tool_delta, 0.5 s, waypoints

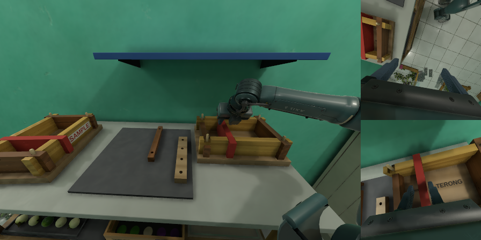R 195 264 480, 3 79 62, 100 1 -5, 36. L -534 84 86, 1 100 0, 6 0 -100, 110. Base. Camera 1240, 0 47 88, 100 0 0

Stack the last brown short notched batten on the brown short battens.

R514413474501496499500 L500500500 B500500500
